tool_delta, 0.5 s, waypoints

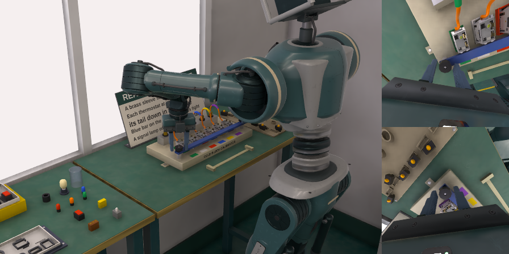R 207 778 1774, 0 100 0, 25 0 -97, 40. L -43 780 1520, 0 100 1, 99 0 17, 40. Base. Camera 849, 0 42 91, 100 0 0

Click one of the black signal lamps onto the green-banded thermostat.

R527496465500499437491 L454455457500500476500
